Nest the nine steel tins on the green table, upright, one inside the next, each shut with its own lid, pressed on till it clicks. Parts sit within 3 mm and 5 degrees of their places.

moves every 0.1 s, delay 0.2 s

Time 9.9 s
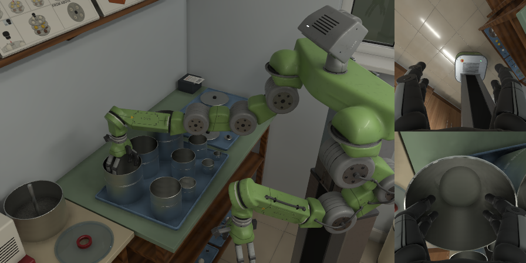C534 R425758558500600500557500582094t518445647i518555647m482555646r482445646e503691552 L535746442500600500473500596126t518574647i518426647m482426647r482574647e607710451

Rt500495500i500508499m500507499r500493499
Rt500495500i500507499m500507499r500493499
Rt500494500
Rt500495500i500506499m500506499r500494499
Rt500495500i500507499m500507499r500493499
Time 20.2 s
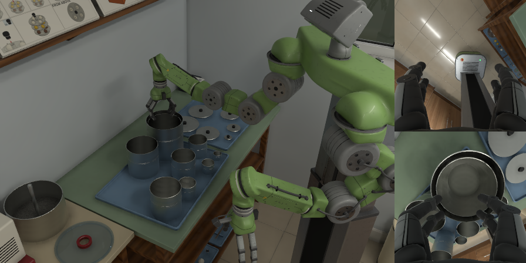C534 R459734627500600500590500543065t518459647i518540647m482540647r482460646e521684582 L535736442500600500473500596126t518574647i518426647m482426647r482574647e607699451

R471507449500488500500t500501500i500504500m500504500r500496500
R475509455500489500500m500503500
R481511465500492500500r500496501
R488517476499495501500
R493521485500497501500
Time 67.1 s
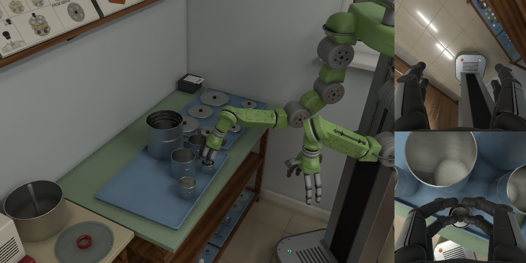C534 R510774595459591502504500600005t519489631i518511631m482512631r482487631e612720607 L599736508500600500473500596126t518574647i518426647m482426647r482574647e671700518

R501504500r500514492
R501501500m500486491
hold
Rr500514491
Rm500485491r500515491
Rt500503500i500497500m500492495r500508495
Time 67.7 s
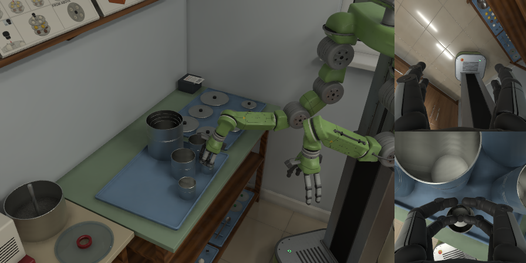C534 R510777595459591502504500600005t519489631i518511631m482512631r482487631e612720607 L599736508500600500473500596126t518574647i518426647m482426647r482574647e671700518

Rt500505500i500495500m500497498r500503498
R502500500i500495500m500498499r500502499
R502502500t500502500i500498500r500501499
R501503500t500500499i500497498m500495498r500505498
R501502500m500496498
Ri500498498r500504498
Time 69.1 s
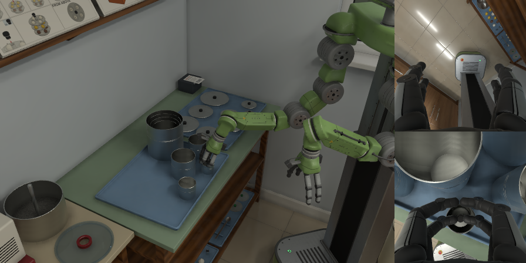C534 R510778595459591501505501600009t519487630i518511630m482514630r482486630e612720607 L599736508500600500473500596126t518574647i518426647m482426647r482574647e671700518

Ri500503500m500506501r500494501
Rm500505501r500495501
R501500501r500495502
R501495501m500504502
R501487501
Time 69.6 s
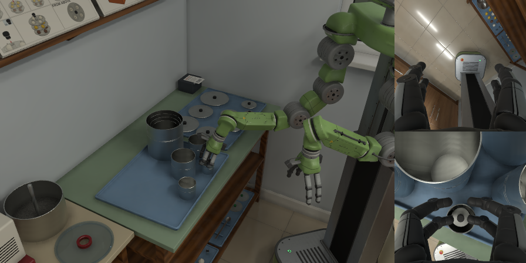C534 R510778595459591501505501600025t519480631i518520631m482521630r482479630e612720607 L599736508500600500473500596126t518574647i518426647m482426647r482574647e671700518

R501476501m500500501r500500501
R501470504500501500500m500498499r500502499
R500475511500504500500m500497499r500503499
R499485520500507500500
R498493534501511500500
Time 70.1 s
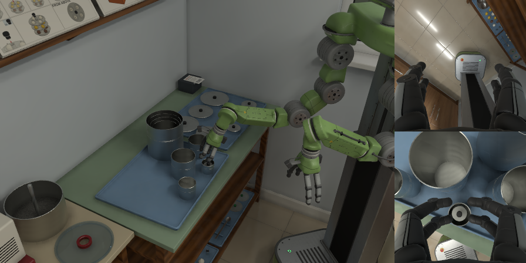C534 R510767598459591502507501600025t519480631i518520631m482522631r482478631e612718608 L599736508500600500473500596126t518574647i518426647m482426647r482574647e671700518

R498496547500515500500
R501498558500518499500
R504499563500519499500
R508499565501519500500
R511500565501518500500
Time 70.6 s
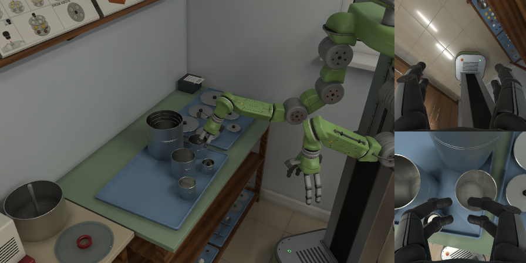C534 R510765624462592513535501594025t519480631i518520631m482521631r482479631e610718614 L599736508500600500473500596126t518574647i518426647m482426647r482574647e671700518

R515501564501518500500
R518501563501517500500
R521502562501517500500
R524503561501517500500
R528505559501516500500
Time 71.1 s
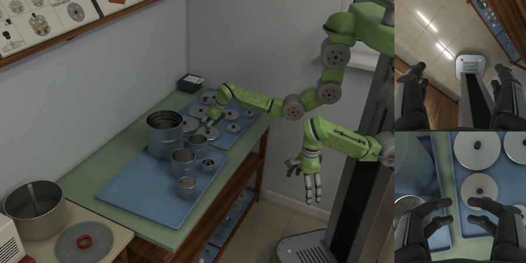C534 R518766660468592525564501577025t519480631i518520631m482521631r482479631e611718622 L599736508500600500473500596126t518574647i518426647m482426647r482574647e671700518

R531505557501516500500
R535505555501517500500
R538505553501517500500
R541506551501516500500
R543506549501517499500
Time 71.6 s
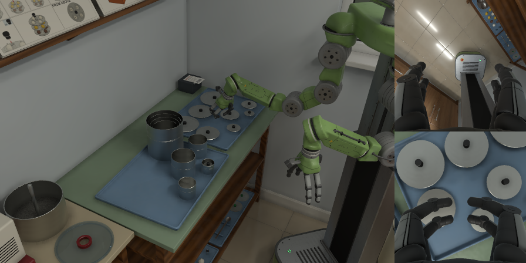C534 R536769692478591534584501554025t519480631i518520631m482521631r482479631e615718629 L599736508500600500473500596126t518574647i518426647m482426647r482574647e671700518

R546506546501518499500
R548506544501518500500
R549505541501518500500
R549505537500519499500
R544507529500517499500
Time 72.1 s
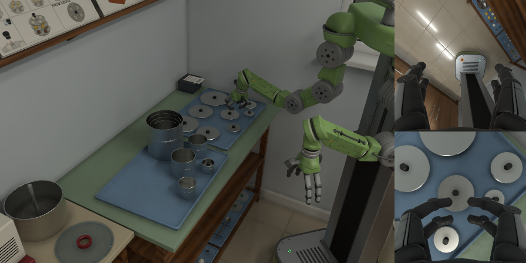C534 R561773717490591539597501524025t519480631i518520631m482521631r482479631e620719636 L599736508500600500473500596126t518574647i518426647m482426647r482574647e671700518

R536511521501514500500
R525517514501510500500
R516521508501506500500
R508519503
R503513500
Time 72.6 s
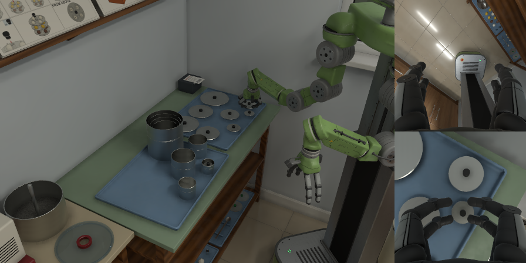C534 R578781729499592540600501500025t519480631i518520631m482521631r482479631e623720640 L599736509500600500473500596126t518574647i518426647m482426647r482574647e671700518

R501507499
R501504499
hold
R501500499500501500500
R501499499
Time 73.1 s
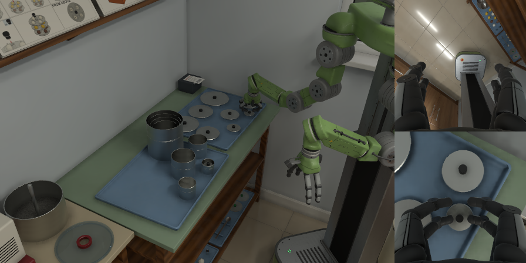C534 R579786729500591541600500500025t519480631i518520631m482521631r482479631e623721640 L599736508500600500473500596126t518574647i518426647m482426647r482574647e671700518

hold
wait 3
R501498499
hold
hold
hold
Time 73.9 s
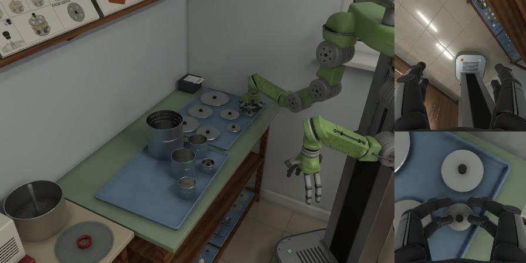C534 R579785729500591541600500499025t519480631i518520631m482521631r482479631e623721640 L599736509500600500473500596126t518574647i518426647m482426647r482574647e671700518

R500500499t500505500i500495500m500495500r500505500
R499500499t500509500
Rt500504500i500495500m500495500r500505500
R500499499t500502500i500495500m500495500r500505500
Rt500502500i500495500m500495500r500505500
Ri500497500
Rt500499499i500498499m500498499r500502499
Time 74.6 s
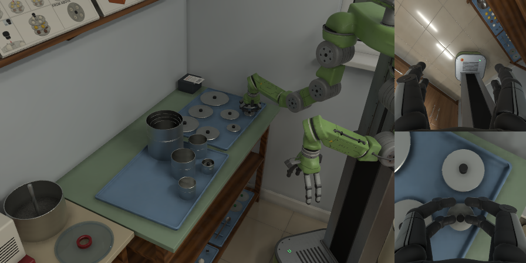C534 R578786729500591541600500499012t519486631i518514631m482514631r482486631e622721640 L599736509500600500473500596126t518574647i518426647m482426647r482574647e671700518

Rt500500498i500496497m500495497r500505497
R501498499i500496497
R501495499t500503499i500494498m500493497r500507497
R500486499500499500500t500503499i500495498m500492496r500508496
R498478498t500503499m500491495r500509495
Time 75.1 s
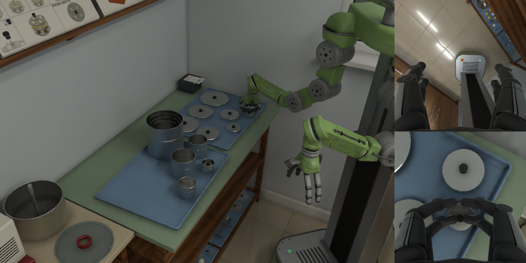C534 R578785729500591541600500499004t519488629i518508628m482513631r482487631e622721640 L599736509500600500473500596126t518574647i518426647m482426647r482574647e671700518

R492474494500496500500t500500502i500506503m500498500r500502500
R484474489500493500500t500499502
R474481482500490500500
R464487476500486500500i500502501m500497499r500503499
R457491468500483500500r500503498
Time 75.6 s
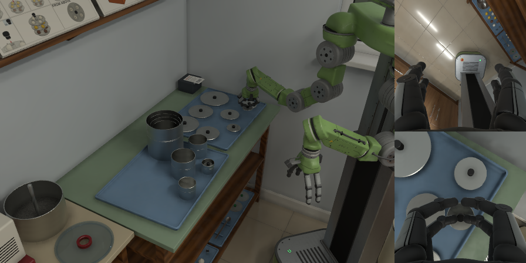C534 R571773724496591541600500510006t519489630i518511630m482513632r482487632e621719638 L599736508500600500473500596126t518574647i518426647m482426647r482574647e671700518

R453492462500482500500m500496498
R453492457500482500500r500504498
R455491454499482500500r500504498
R458492452499482501500m500495497
R460492450500482501500r500505497
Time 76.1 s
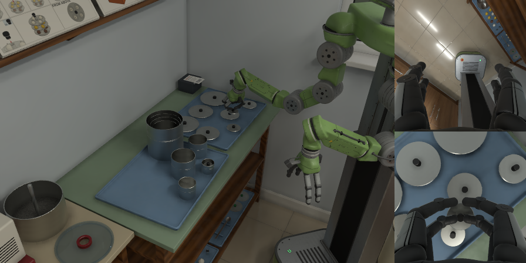C534 R545769703484591537591499542006t519489630i518511631m482513632r482487632e616718632 L599736508500600500473500596126t518574647i518426647m482426647r482574647e671700518

R463492447500483500500
R466492445499484500500
R469492444499484501500m500494497r500506497
R472492443499484501500
R476492441499483500500m500493496r500506496
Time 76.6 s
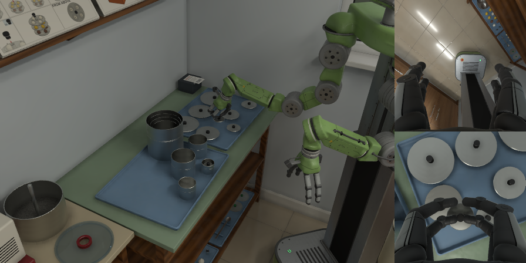C534 R525765674473591531573499568006t519489630i518511631m482513632r482487631e612718625 L599736508500600500473500596126t518574647i518426647m482426647r482574647e671700518

R479491440499483500500r500507496
R481491438499483501500
R484492437499483501500
R488492437500483500500m500492496r500508496
R492492437500483500500m500492495
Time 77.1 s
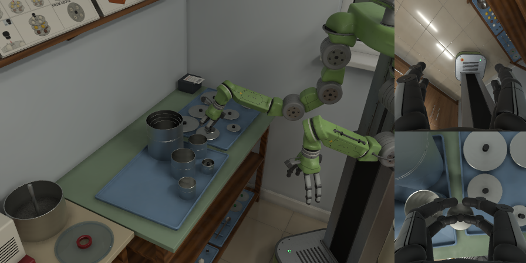C534 R513761640464591520548500588006t519489630i518511631m482513631r482487631e610717617 L599736508500600500473500596126t518574647i518426647m482426647r482574647e671700518

R495494437499482500500
R499497438499481500500r500509495
R501502445499482500500m500491495
R503508455499485500500
R503517468499489500500r500510495
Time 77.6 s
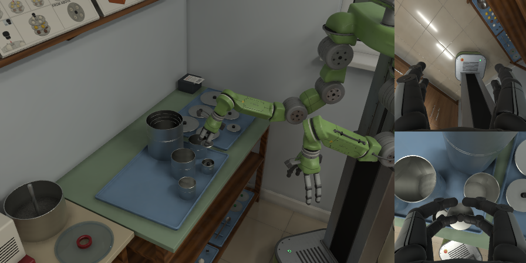C534 R510759606460591508516499599006t519489630i518511631m482513631r482487631e610716609 L599736508500600500473500596126t518574647i518426647m482426647r482574647e671700518

R503522479499492500500r500510494
R502519489m500490494
R502514495499498501500r500511494
hold
R501501500m500489494
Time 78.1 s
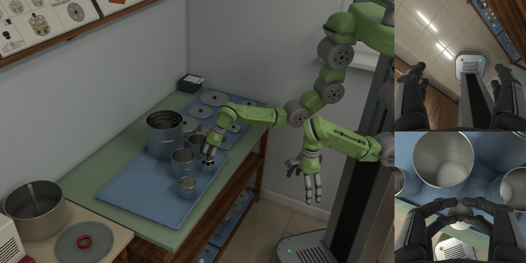C534 R511769595460591502504500600006t519489630i518511631m482513631r482487631e612719607 L599736508500600500473500596126t518574647i518426647m482426647r482574647e671700518

hold
Rr500512493
Rm500489493
Rm500488493
R501499501
Rr500513492
R501500501
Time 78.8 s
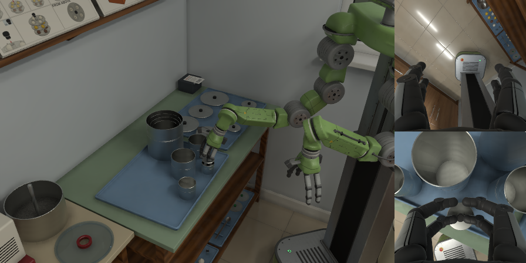C534 R511769595459591501503500600006t519489630i518511631m482513631r482487631e612719607 L599736508500600500473500596126t518574647i518426647m482426647r482574647e671700518

Rm500487492
Rr500514492
hold
R501501500r500514491
R501504500m500486492r500515491
R502507500
